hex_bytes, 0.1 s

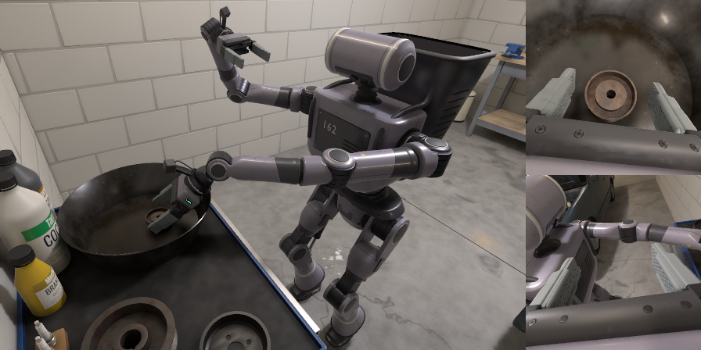R -19 225 951, 67 24 -70, -73 5 -68, 94. L -249 529 594, -77 62 -15, -19 1 98, 94. Camera 573, 2 56 83, 100 -4 0

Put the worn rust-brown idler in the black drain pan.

8008008008008008000008777FC752800800800000
